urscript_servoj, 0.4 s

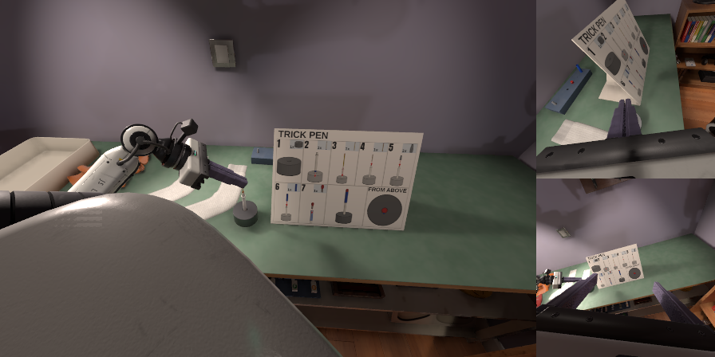R joints 98 59 -33 128 -74 89 59, 365 -140 504, 58 57 -58, 46 -82 -34, 128. L joints -38 37 56 131 -93 75 -32, 352 402 166, 66 -35 -66, -47 -88 0, 2. Torso joints 382. Head 46 43. Camera 127 59 556, 50 53 -68, 72 -69 0
servoj([1.7061, 1.0297, -0.5792, 2.2393, -1.2914, 1.5492, 1.0275]) # right
rq_move(0) # right
servoj([-0.6658, 0.6449, 0.9781, 2.2781, -1.6315, 1.3110, -0.5640]) # left
rq_move(251) # left
set_torso([0.382])
set_head([0.8075, 0.7528])

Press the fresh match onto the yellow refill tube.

servoj([1.7072, 1.0297, -0.5787, 2.2384, -1.2903, 1.5502, 1.0275]) # right
servoj([-0.6648, 0.6589, 0.9890, 2.2845, -1.6273, 1.3262, -0.5426]) # left
rq_move(255) # left
